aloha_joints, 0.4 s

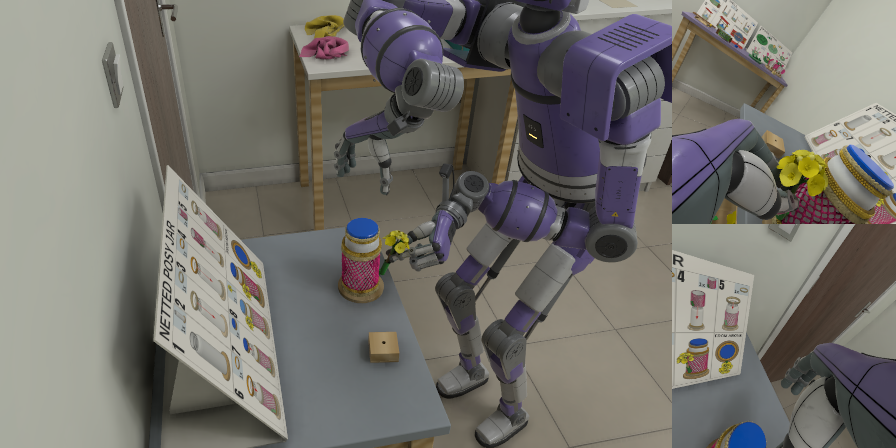R joints 134 -4 -99 80 87 -115 147, 493 49 1043, 3 0 -100, 37 -93 1, 77, tips 15 1 125, 22 92 126, 4 93 126, -13 93 122. L joints 14 10 -45 120 -70 -74 150, 427 70 855, 91 -27 -33, -27 -96 4, 0, tips 15 -37 125, 16 -53 126, 6 -44 68, -10 -41 61. Torso joints 414. Camera 933 779 1588, -37 -70 -60, -88 47 0
[0.249, 0.180, -0.789, 2.098, -1.223, -1.284, 2.618, 0.00, 0.015, -0.037, 0.125, 0.016, -0.053, 0.126, 0.006, -0.044, 0.068, -0.010, -0.041, 0.061, 2.342, -0.078, -1.726, 1.392, 1.523, -2.007, 2.565, 0.80, 0.015, 0.001, 0.125, 0.022, 0.092, 0.126, 0.004, 0.093, 0.126, -0.013, 0.093, 0.122, 0.414]

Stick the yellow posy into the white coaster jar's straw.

[0.250, 0.180, -0.789, 2.098, -1.223, -1.284, 2.618, 0.19, 0.015, -0.025, 0.124, 0.015, -0.071, 0.124, 0.006, -0.044, 0.072, -0.010, -0.040, 0.065, 2.342, -0.078, -1.726, 1.391, 1.523, -2.007, 2.565, 0.80, 0.014, 0.000, 0.125, 0.022, 0.093, 0.126, 0.004, 0.093, 0.126, -0.013, 0.093, 0.122, 0.414]
